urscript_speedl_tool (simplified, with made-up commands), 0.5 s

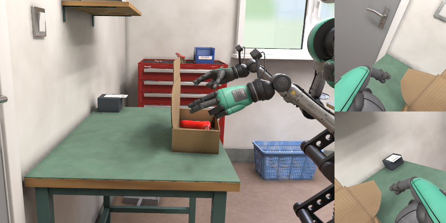R 168 192 1372, -69 50 -51, -60 -2 80, 96, tips 15 -12 123, 24 105 125, 7 106 125, -10 40 66, -22 39 59. L 123 197 952, -56 50 66, 76 1 65, 96, tips 15 12 123, 23 -106 124, 6 -106 125, -10 -40 66, -21 -39 60. Base. Camera 1152, 0 22 97, 100 -2 0

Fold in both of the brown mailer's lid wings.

right: speedl(in_tool([0.070, 0.082, 0.122, -0.01, 0.00, 0.01]), a=5)
right: rq_move(0)
right: set_thumb([0.000, 0.000, 0.000])
right: set_index([0.000, 0.000, 0.000])
right: set_middle([0.000, 0.000, 0.000])
right: set_ring([0.000, 0.000, 0.000])
right: set_little([0.000, 0.000, 0.000])
left: speedl(in_tool([0.071, -0.077, 0.123, 0.00, 0.00, -0.01]), a=5)
left: rq_move(0)
left: set_thumb([0.000, 0.000, 0.000])
left: set_index([0.000, 0.000, 0.000])
left: set_middle([0.000, 0.000, 0.000])
left: set_ring([0.000, 0.000, 0.000])
left: set_little([0.000, 0.000, 0.000])
set_base([0.000, 0.000, 0.000])
